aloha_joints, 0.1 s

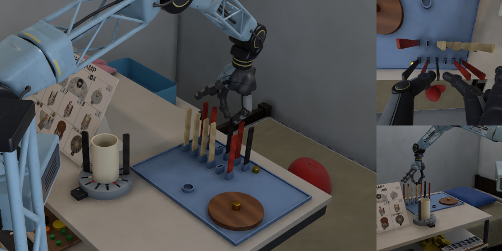R joints 39 69 7 57 -1 54 -81, 787 -494 172, 5 7 -100, 70 71 9, 14, tips 0 -20 176, 30 125 157, 0 18 178, -30 122 159. Torso joints 729. Base. Camera -799 -397 1053, 86 2 -51, 5 -100 5
[0.679, 1.211, 0.117, 0.999, -0.021, 0.935, -1.415, 0.09, 0.000, -0.020, 0.176, 0.030, 0.125, 0.157, 0.000, 0.018, 0.178, -0.030, 0.122, 0.159, 0.729, 0.000, 0.000, 0.000]

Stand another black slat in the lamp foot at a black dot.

[0.679, 1.211, 0.117, 0.999, -0.021, 0.935, -1.415, 0.06, 0.000, -0.015, 0.176, 0.030, 0.124, 0.157, 0.000, 0.015, 0.178, -0.030, 0.124, 0.157, 0.729, 0.000, 0.000, 0.000]
